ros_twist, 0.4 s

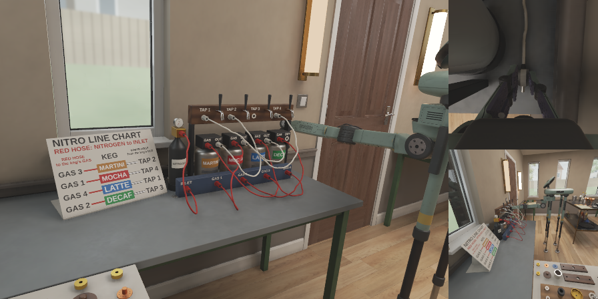R 926 222 765, -1 37 -93, 100 1 -1, 20. Base. Camera -381 1320 1271, 84 -49 -25, -49 -87 5

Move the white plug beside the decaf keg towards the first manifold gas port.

twist: {linear: {x: -0.003, y: -0.046, z: 0.077}, angular: {x: -0.01, y: -0.01, z: -0.06}}
gripper: {position: 0.000}
cmd_vel: {linear: {x: 0.000, y: 0.000}, angular: {z: 0.000}}
